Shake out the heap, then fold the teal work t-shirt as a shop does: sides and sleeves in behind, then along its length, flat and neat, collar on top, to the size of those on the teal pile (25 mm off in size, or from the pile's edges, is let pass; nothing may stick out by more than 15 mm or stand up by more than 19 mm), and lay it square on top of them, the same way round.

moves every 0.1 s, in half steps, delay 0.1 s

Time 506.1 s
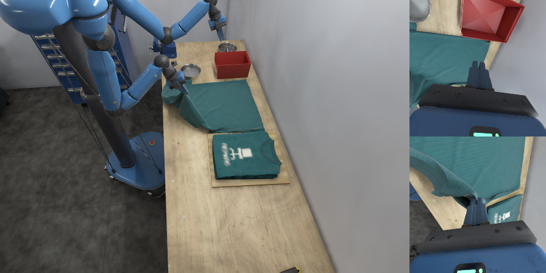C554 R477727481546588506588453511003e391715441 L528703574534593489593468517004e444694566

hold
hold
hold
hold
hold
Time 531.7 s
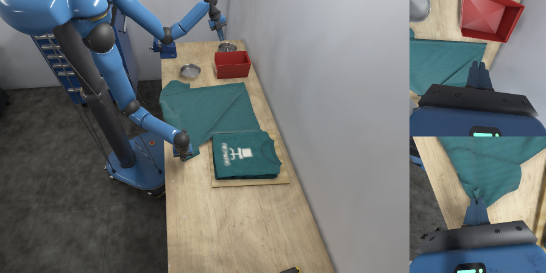C554 R474777408497598521599500514004e409715441 L528703574534593490593468517004e444694566

R500500500
hold
hold
hold
hold
hold
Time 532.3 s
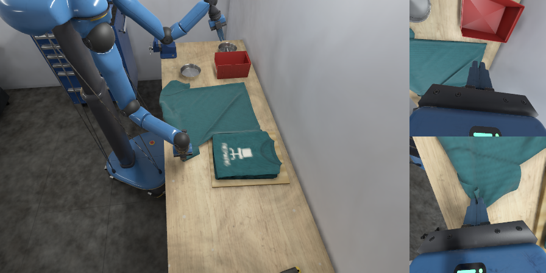C554 R474777408497598521599500514004e409715441 L528703574534593489593468517004e444694566

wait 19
R499504507
R497506512500500500529
R496504511
hold
hold
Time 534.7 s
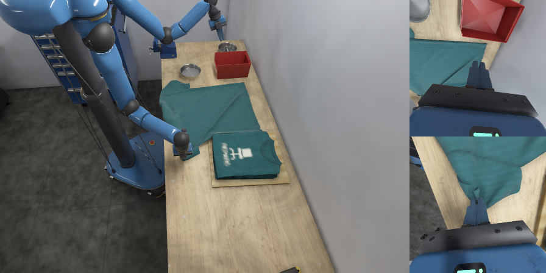C554 R473778410497598521599500514003e408715442 L528703574534593489593468517004e444694566

hold
hold
R500500500
hold
hold
hold
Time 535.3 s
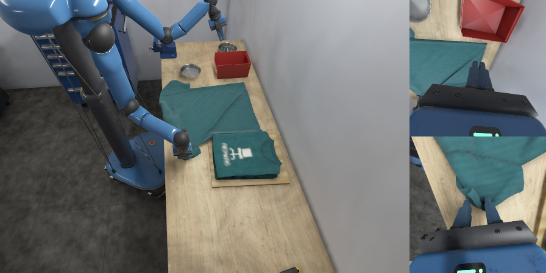C554 R473778410497598521599500514032e408715442 L528703574534593489593468517004e444694566

R502484499499498498506
R503464501499496494518
R504444503497494490500
R504432503497492488527
R505430502496488487500
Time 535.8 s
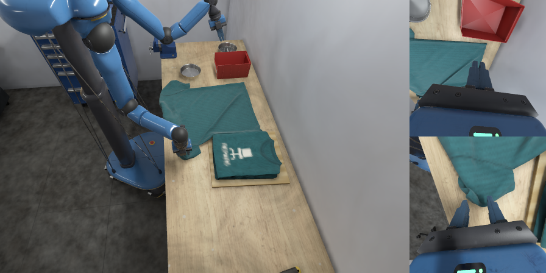C554 R474769410502598519598495517049e407716443 L528703574534593490593468517004e444694566

R508434503495486485509
R509436505494482483500
R511438504493478481506
R511440504493476481500
R512442505493476481507
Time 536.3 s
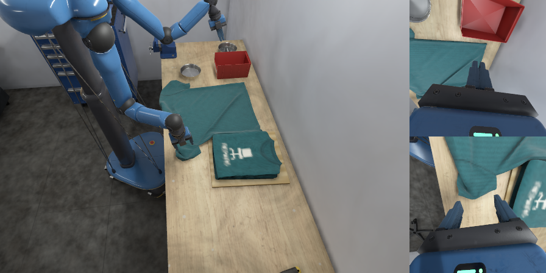C554 R476750411515598514592481534071e404716445 L528703574534593489593468517004e444694566

R512444507493476481500
R513446509493476481506
R516446510493476481500
R516450510493476481506
R517452512493476481500
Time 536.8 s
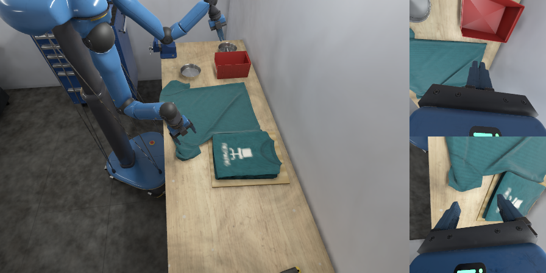C554 R480735413530595513577468556090e403716445 L528703574534593489593468517004e444694566

R517456512491478482504
R514464511493482486500
R510476506497486488500
R506488504
R503496501499498498500
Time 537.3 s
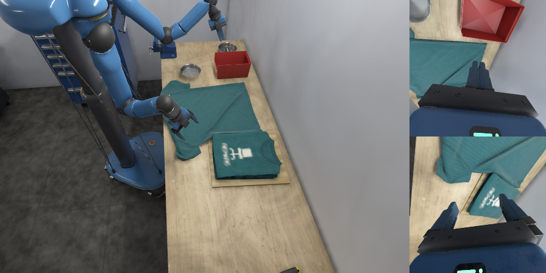C554 R484726416540590513561462570094e404716445 L528703574534593489593468517004e444694566

hold
hold
B500500501
B500500507
B499500518
R498500501 B499500532
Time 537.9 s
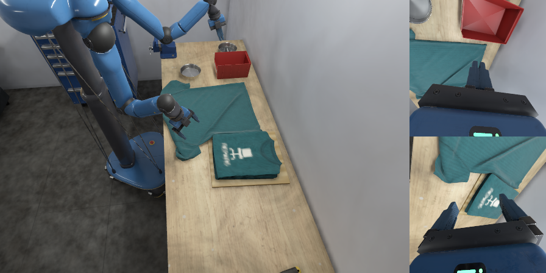C554 R485726418540590514560462571094e404716445 L527703576534593490593468519004e443694567

B499500544
B498500554
B498499562
B498499569
L499498498 B498499573
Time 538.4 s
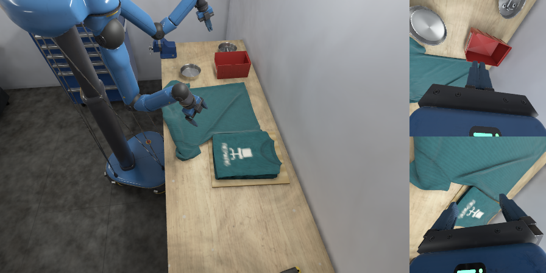C554 R498726441537590522545463581094e412716451 L508703605536593497587468537004e429694578

B497500574
B498500573
B498500568
B498499562
B498499554
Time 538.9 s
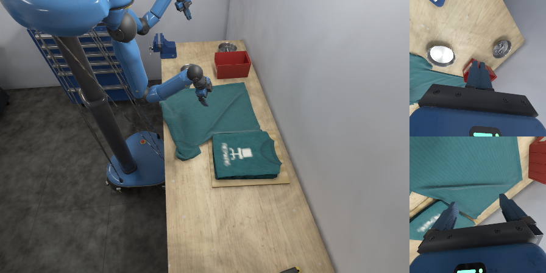C554 R508725479529591531519463591094e424716465 L469703639535593507573468561004e399694591

B499500543
B499500531
B499500518
hold
hold
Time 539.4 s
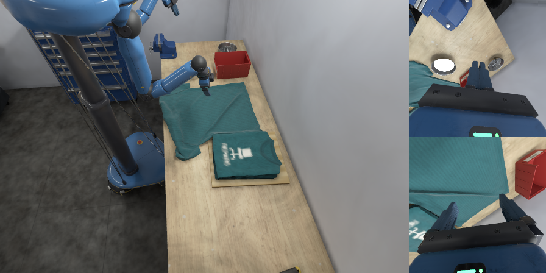C554 R508725493526591534510463592094e426716470 L454703647534593511566468568004e389694593

hold
hold
hold
hold
hold
R500506500e500506500 L500506500e500508500
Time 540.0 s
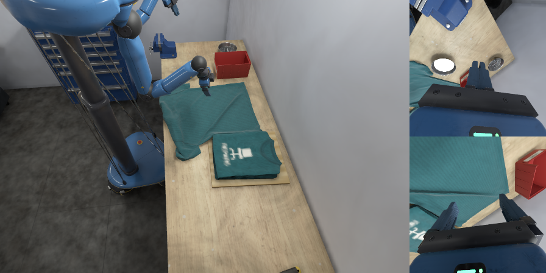C554 R509726493526590534510463592094e426716470 L454703647534593511566468568004e389694593

R500520500e500522500 L500520500e500522500
R500536500e500536500 L499536498e500536500
R500548500e496542500 L500548500e499544498
R500552500e493542499 L500552500e496546497
R500546500e496540500 L500546500e499544498
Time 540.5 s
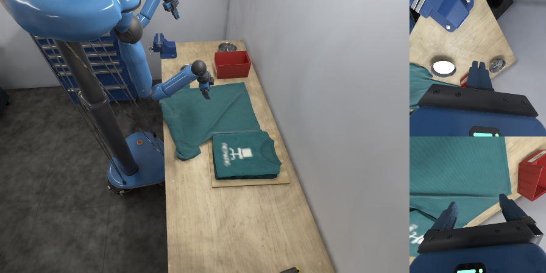C554 R509733493526590534510462592094e426722470 L454711647534593511566468568004e389701592

R499540498e500540500 L500540500e500540500
R499536498e500540500 L500536500e501540502
R500532500e504540500 L500532500e501538502
R500520500e509534500 L500520500e504530505
hold
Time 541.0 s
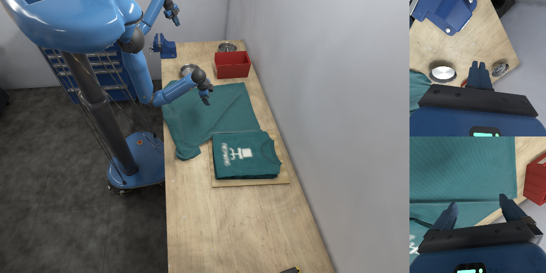C554 R509745493526590534510462592094e426734470 L454722647534593511566468567004e389712592

hold
hold
hold
hold
R507500510496496497500 L499504485497496499505
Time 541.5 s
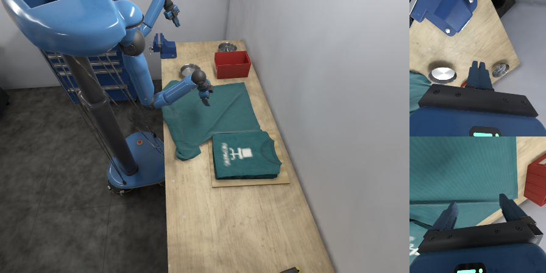C554 R508745493526590534510463592094e426736470 L454723647534593511566468567004e390714593

R516500519495490494496 L499510467495490498510
R526502530491482491500 L498516450494486496500
R533502535489478487493 L499518438491482495516
R536500538489478486500 L498520432488480495500
R537500540489478486500 L498520432488482495506
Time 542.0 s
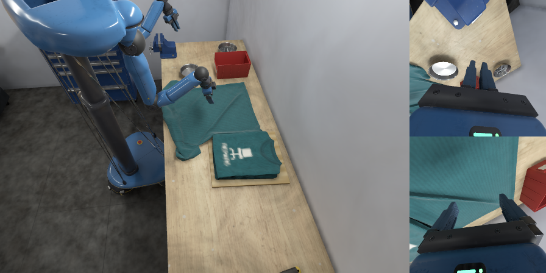C554 R515746500528591531494470595090e432735472 L454727635536593510556470577020e386721584

R538502542489478487497 L498522432488482495500
R537502540489476487495 L499524434488480495507
R539502539489476486500 L499524434488480495500
R539504539489478486497 L499524434488480495506
R540502541489478486500 L499524434488482495500
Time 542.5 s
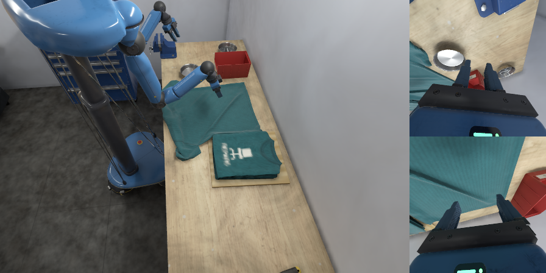C554 R524747510533590528472481594082e439734475 L454732618539592507541476588033e381727574

R540502541487478486497 L499524434488482495506
R540504541487478486500 L499524434488480495500
R542504540489476487497 L499526434488480495504
R542504540493476490500 L497526435491482500500
R540508541496474493496 L496526437492484506504
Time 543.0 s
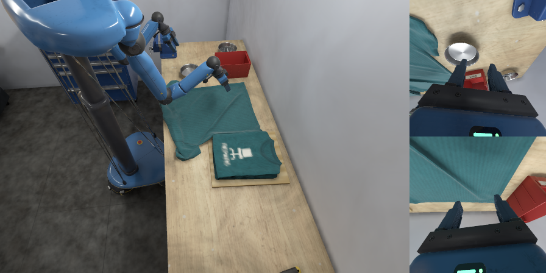C554 R536748521538589525450497587073e447732480 L453739600542590505522484596049e372732563

R539512543500472496500 L495528436492484511500
R541514542503472496496 L495530436493484512504
R541518542504472498500 L495530436493484512500
R541522542502472499497 L495530436493484512503
R543524543502472499500 L495532436493484512500
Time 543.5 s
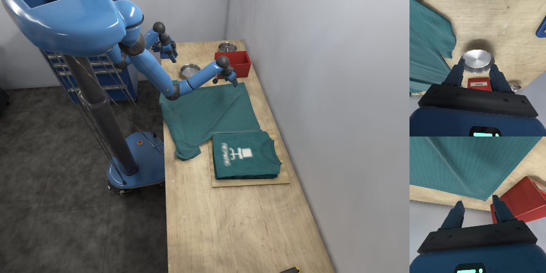C554 R547752533534588534429500571065e458727485 L452747582533594505508492599057e368734556

R543526543502472499496 L496532437493484512504
R544528541502472499500 L496532437493484512500
R543528539501472497500 L495530440493484512500
R535522530501478497500 L495526449492488511500
R524516522502484499500 L496518464495492507500
